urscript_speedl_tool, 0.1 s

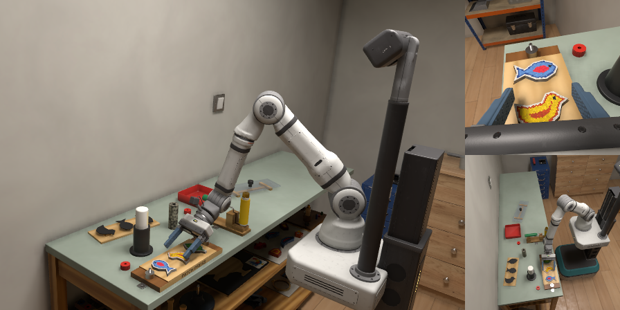R -125 708 1212, -56 54 -63, -75 0 66, 82. Base. Camera 1564, 2 29 96, 100 -8 0

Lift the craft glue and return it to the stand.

speedl(in_tool([0.140, 0.138, -0.090, -0.29, 0.00, 0.19]), a=5)
rq_move(101)
set_base([0.000, 0.000, 0.00])
